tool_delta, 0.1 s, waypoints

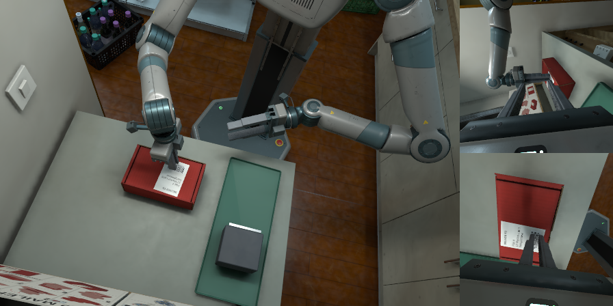R -29 973 423, 14 99 -8, 23 4 97, 12. L 143 884 504, -95 19 -24, 19 98 4, 60. Base. Camera 1909, 14 89 43, 99 -15 0

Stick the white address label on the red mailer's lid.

R498500490500500500500 L499499501500500500500 B500500500
